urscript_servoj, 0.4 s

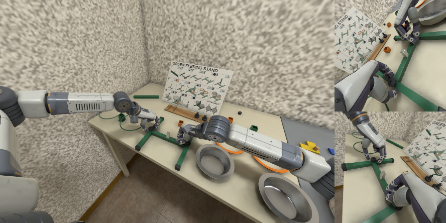R joints 70 32 -78 113 55 -60 60, 485 45 888, -16 30 -94, 87 49 1, 0, tips 16 41 124, 24 50 125, 5 47 122, -10 41 61, -21 40 55. L joints 107 60 -120 109 94 -37 -1, 532 215 889, -1 1 -100, -67 74 1, 37, tips 15 -21 124, 24 -73 126, 7 -73 125, -10 -40 66, -21 -39 59. Torso joints 630. Base. Head 14 39. Camera 132 21 1354, 76 19 -62, 24 -97 0
servoj([1.2152, 0.5505, -1.3684, 1.9711, 0.9662, -1.0410, 1.0464]) # right
rq_move(255) # right
set_thumb([0.016, 0.041, 0.124]) # right
set_index([0.024, 0.050, 0.125]) # right
set_middle([0.005, 0.047, 0.122]) # right
set_ring([-0.010, 0.041, 0.061]) # right
set_little([-0.021, 0.040, 0.055]) # right
servoj([1.8692, 1.0423, -2.0903, 1.9063, 1.6469, -0.6475, -0.0242]) # left
rq_move(157) # left
set_thumb([0.015, -0.021, 0.124]) # left
set_index([0.024, -0.073, 0.126]) # left
set_middle([0.007, -0.073, 0.125]) # left
set_ring([-0.010, -0.040, 0.066]) # left
set_little([-0.021, -0.039, 0.059]) # left
set_torso([0.630])
set_base([0.000, 0.000, 0.0000])
set_head([0.2460, 0.6751])

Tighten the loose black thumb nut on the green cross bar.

servoj([1.2054, 0.5529, -1.3751, 1.9660, 0.9626, -1.0361, 1.0441]) # right
set_thumb([0.016, 0.044, 0.123]) # right
set_index([0.023, 0.048, 0.124]) # right
set_middle([0.006, 0.049, 0.125]) # right
set_little([-0.021, 0.040, 0.056]) # right
servoj([1.8049, 1.0262, -2.0047, 2.0644, 1.0283, -0.8931, 0.9902]) # left
rq_move(156) # left
